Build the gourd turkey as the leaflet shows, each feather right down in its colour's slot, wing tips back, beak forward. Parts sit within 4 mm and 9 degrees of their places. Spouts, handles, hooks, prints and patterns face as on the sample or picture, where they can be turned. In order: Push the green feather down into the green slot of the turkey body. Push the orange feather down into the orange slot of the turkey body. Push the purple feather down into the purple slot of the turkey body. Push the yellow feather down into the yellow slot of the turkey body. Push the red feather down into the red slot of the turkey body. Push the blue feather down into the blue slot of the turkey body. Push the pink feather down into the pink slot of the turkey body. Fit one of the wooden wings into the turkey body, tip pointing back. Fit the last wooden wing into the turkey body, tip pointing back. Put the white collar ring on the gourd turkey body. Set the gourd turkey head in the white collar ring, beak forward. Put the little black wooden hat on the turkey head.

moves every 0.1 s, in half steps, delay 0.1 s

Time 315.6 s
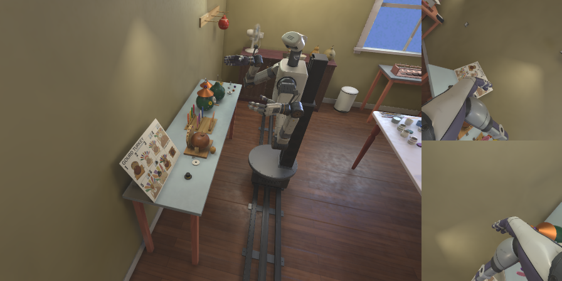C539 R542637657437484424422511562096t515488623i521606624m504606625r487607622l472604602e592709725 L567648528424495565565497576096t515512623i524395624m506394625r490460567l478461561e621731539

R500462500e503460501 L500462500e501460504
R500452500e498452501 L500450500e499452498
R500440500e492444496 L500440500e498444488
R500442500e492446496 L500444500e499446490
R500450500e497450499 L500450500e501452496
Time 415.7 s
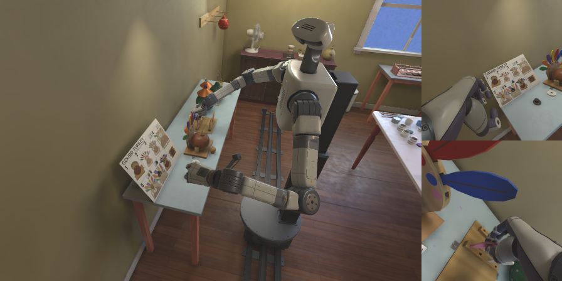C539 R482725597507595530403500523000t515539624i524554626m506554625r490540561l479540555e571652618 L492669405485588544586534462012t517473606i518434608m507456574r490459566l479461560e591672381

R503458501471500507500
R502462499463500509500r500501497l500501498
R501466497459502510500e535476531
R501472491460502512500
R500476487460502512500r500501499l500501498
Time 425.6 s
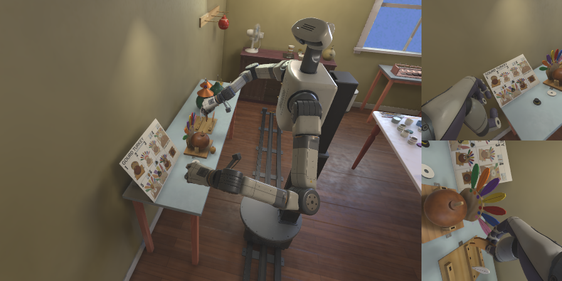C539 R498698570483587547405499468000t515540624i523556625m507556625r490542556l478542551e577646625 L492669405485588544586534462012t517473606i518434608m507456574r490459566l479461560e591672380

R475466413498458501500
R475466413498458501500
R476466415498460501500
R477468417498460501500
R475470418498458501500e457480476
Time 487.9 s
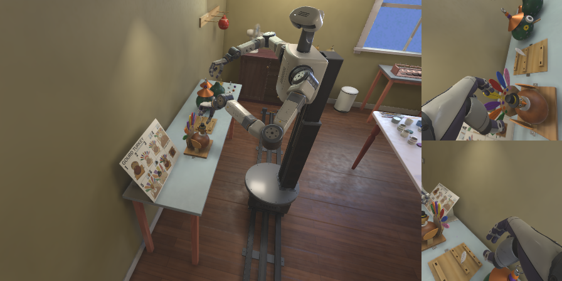C539 R511664646475588461408466482022t515528624i524565625m506566625r490540566l479539559e615615711 L496684536466594497552516416066t515494624i524413625m506412625r490459566l478461560e575656456

L510478451529476487500
L509476453529476487500
L507480460526480488500
L505486469519484492500
L504494484
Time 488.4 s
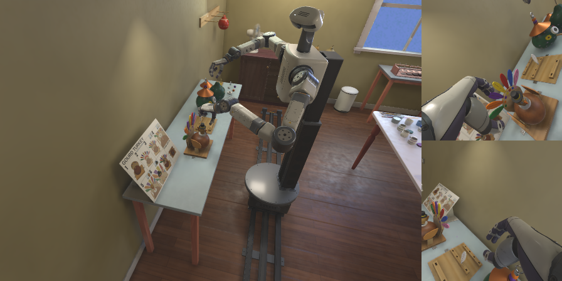C539 R511664646475588461408466482022t515528624i524565625m506566625r490540566l479539559e615615711 L498679525474596514568528432067t515494624i524412625m506412625r490459566l478461560e585652447

L503498495504496499500
L500500500
hold
hold
hold
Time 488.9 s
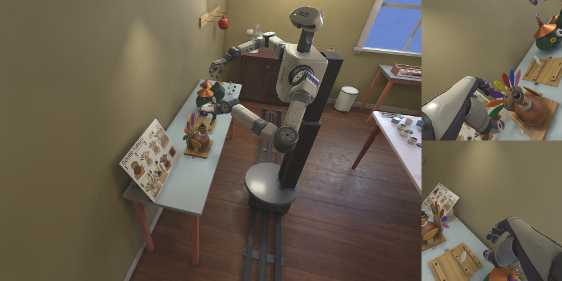C539 R511664646475588461408466482022t515528624i524565625m506566625r490540566l479539559e615615711 L499679524475596516570529435067t515494624i524412625m506412625r490459566l478461560e587651445

hold
hold
hold
hold
hold
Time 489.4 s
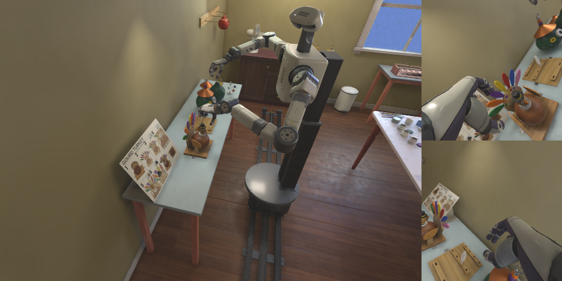C539 R511664646475588461408466482022t515528624i524565625m506566625r490540566l479539559e615615711 L499679524475596516570529435067t515494624i524412625m506412625r490459566l478461560e587651446

done
